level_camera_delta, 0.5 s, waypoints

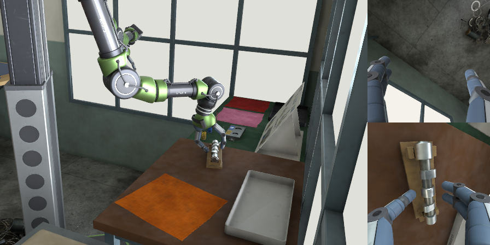R 147 543 1183, 41 91 -4, 91 -41 -9, 45, tips 0 -31 145, 12 31 147, -12 31 147. L -344 429 1961, 0 100 0, -97 0 -24, 126, tips 0 75 145, 12 -74 147, -12 -74 147. Base. Camera 593, 2 35 94, 100 -5 0

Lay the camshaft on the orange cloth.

R505512499500500503482t500510500i500491500m500491500 L499500500500500500500 B500500500
